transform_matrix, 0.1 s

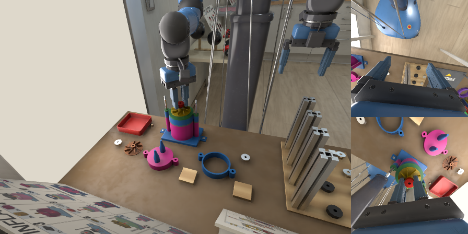R 368 -167 143, 0 0 -100, 68 -73 0, 23. L 212 171 215, 0 0 -100, 0 100 0, 94. Base. Camera 830 22 462, -73 -33 -60, -36 93 -8
right matrix: 0.729 0.685 0.003 0.368 0.685 -0.729 -0.002 -0.167 0.000 0.003 -1.000 0.143; gripper: 0.023
left matrix: -1.000 0.000 0.000 0.212 0.000 1.000 0.000 0.171 0.000 0.000 -1.000 0.215; gripper: 0.094
base: 0.000 0.000 0.000

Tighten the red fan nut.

right matrix: 0.915 0.403 0.002 0.368 0.403 -0.915 -0.003 -0.167 0.000 0.003 -1.000 0.143; gripper: 0.038
